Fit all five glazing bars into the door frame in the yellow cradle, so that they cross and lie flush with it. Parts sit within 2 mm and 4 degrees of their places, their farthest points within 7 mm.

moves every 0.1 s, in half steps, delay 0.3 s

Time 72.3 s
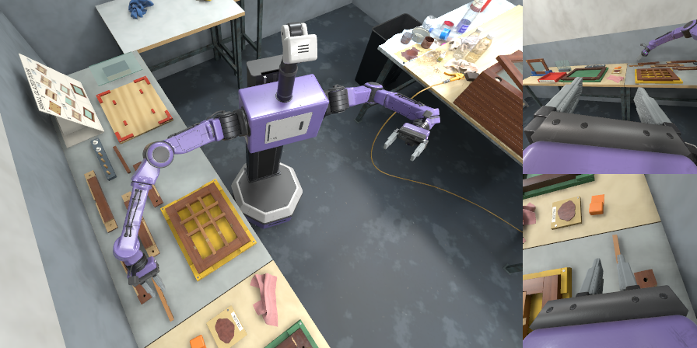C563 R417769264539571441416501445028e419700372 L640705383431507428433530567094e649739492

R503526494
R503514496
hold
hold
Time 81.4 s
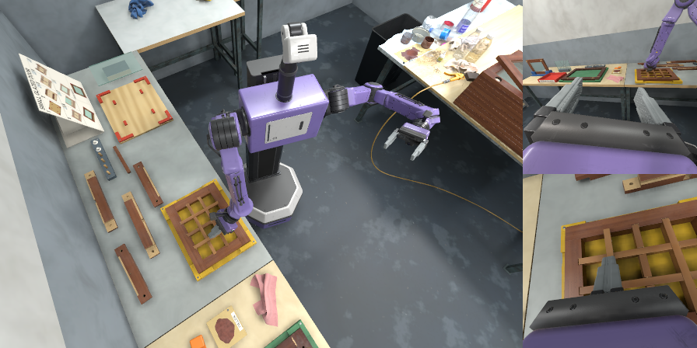C563 R460778319441571461445500584000e482660367 L640705383431507428433530567094e649739492

R500526500e511518484
R500524500e509516485
R498522500e502512488
Re500510490
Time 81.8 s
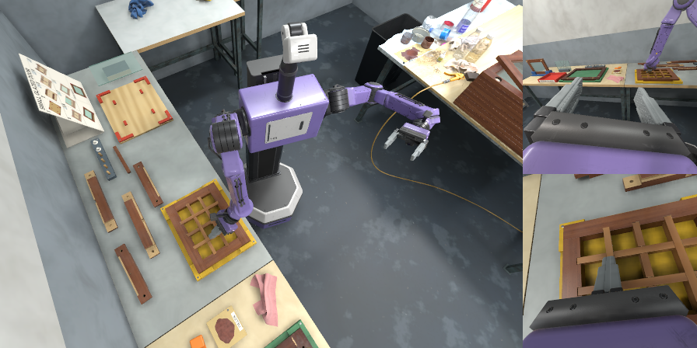C563 R459780319441571461445500584000e483662365 L640705383431507428432530567094e649739492

R498522500
hold
hold
R498514500
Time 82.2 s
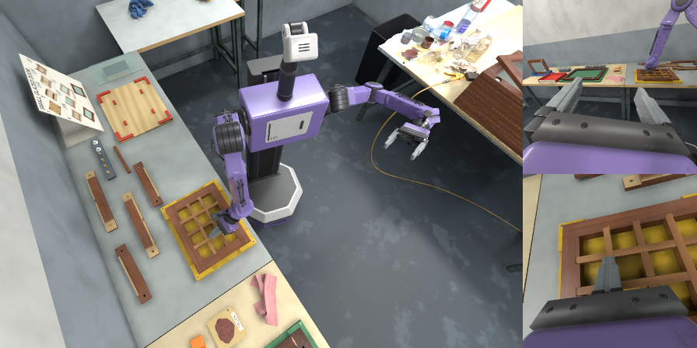C563 R459781319440569460446501584000e484663364 L640705384431507428432530567094e649739492

R498502500
R498480500
R498460502
R500458502e445472525
Re410492505
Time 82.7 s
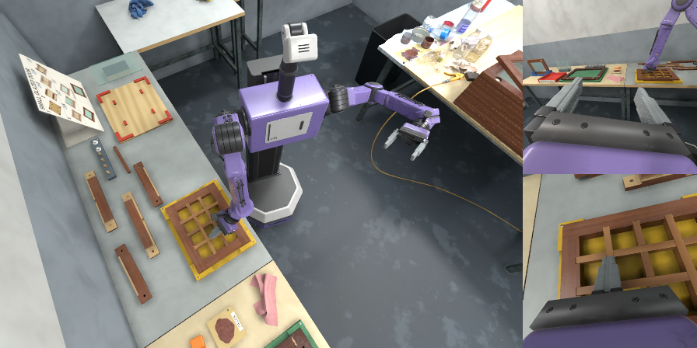C563 R460781319440570461445500584000e484662365 L640705383431507428432530567094e649739492

Re384514489
R498500498e377530485
Re378540488
Re382550490
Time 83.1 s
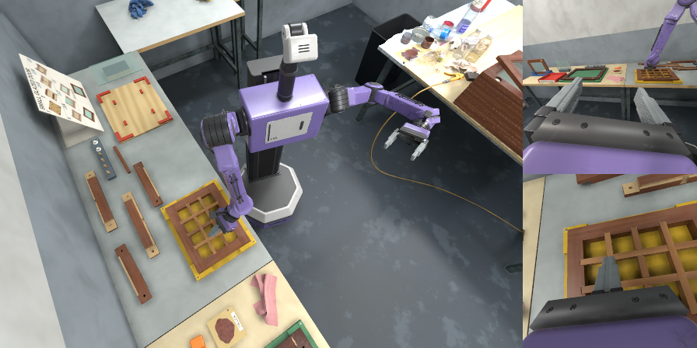C563 R460775320441571461445500584000e476658368 L640705383431507428432530567094e649739492

Re390558494
Re395564497
Re403570500
Re410576503
